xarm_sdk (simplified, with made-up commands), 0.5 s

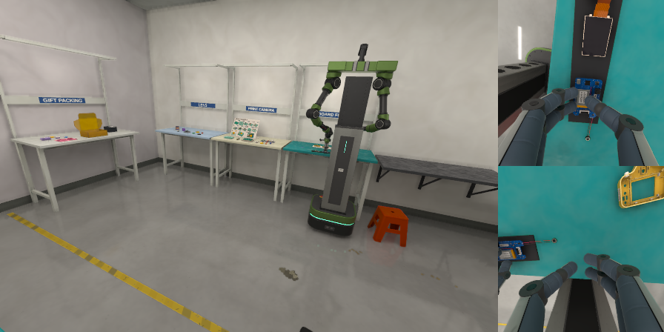R 221 20 879, 0 0 -100, 14 -99 0, 10, tips 0 -14 146, 12 13 147, -12 13 147. L 204 184 836, 0 0 -100, 99 11 0, 10, tips 0 14 145, 12 -13 146, -12 -13 146. Base. Camera -2362 140 1369, 89 34 -31, 38 -92 5
right.set_servo_cartesian([221.0, 19.5, 879.3, -179.8, 0.0, 8.3])
right.set_gripper_position(64)
right.move_thumb(0.0, -13.9, 145.5)
right.move_index(11.5, 12.7, 146.7)
right.move_middle(-11.5, 12.7, 146.7)
left.set_servo_cartesian([204.3, 183.6, 835.7, -179.9, 0.0, 96.4])
left.set_gripper_position(64)
left.move_thumb(0.0, 14.0, 145.2)
left.move_index(11.5, -12.7, 146.5)
left.move_middle(-11.5, -12.7, 146.5)
base.move(0.0, 0.0, 0.0)

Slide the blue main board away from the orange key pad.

right.move_thumb(0.0, -14.2, 145.6)
right.move_index(11.5, 12.9, 147.0)
right.move_middle(-11.5, 12.9, 147.0)
left.set_servo_cartesian([204.6, 183.7, 828.3, -180.0, 0.1, 96.3])
left.set_gripper_position(69)
left.move_thumb(0.0, 13.7, 145.2)
left.move_index(11.5, -12.6, 146.1)
left.move_middle(-11.5, -12.6, 146.1)
